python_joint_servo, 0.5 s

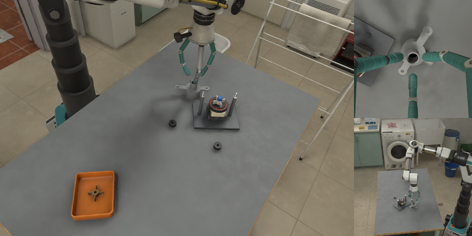R joints -38 103 19 106 -86 67 131, 401 -430 92, 0 0 -100, 33 94 0, 36, tips 0 -25 200, 21 12 199, -21 12 199. Torso joints 428. Base. Camera 64 -1062 706, 27 59 -76, 94 -34 7
arm.servo_j([-0.670, 1.792, 0.326, 1.850, -1.506, 1.176, 2.284])
arm.gripper.move(0.036)
arm.move_thumb(0.000, -0.025, 0.200)
arm.move_index(0.021, 0.012, 0.199)
arm.move_middle(-0.021, 0.012, 0.199)
torso.move(0.428)
base.move(0.000, 0.000, 0.000)

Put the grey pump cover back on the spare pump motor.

arm.servo_j([-0.749, 1.825, 0.322, 1.830, -1.503, 1.091, 2.300])
arm.move_middle(-0.022, 0.012, 0.200)
